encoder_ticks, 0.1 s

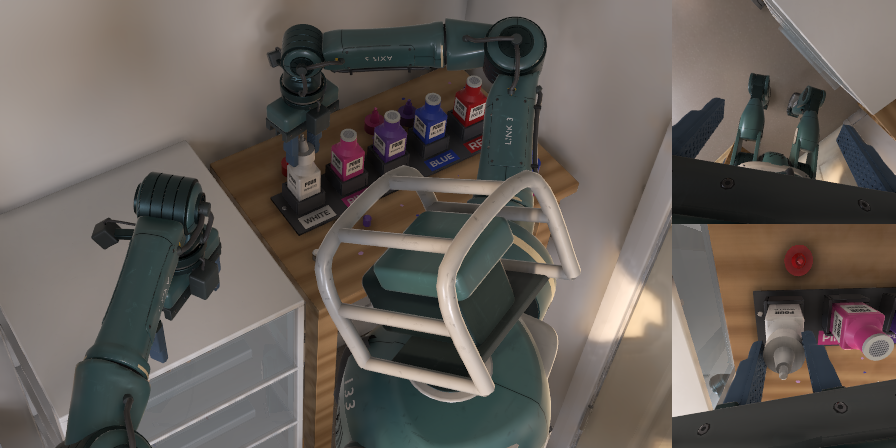R joints -27 120 29 102 -65 83 -135, 417 -385 123, 0 -1 -100, -34 -94 1, 35. L joints 137 24 -97 98 -46 97 -106, 347 58 274, 0 0 -100, 0 -100 0, 110. Torso joints 266. Base. Camera -120 653 1336, 27 -59 -77, -89 -45 3
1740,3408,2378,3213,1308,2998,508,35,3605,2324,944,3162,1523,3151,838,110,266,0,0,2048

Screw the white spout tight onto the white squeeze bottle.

1762,3431,2331,3213,1330,2971,824,24,3605,2322,944,3159,1524,3152,838,110,266,0,0,2048
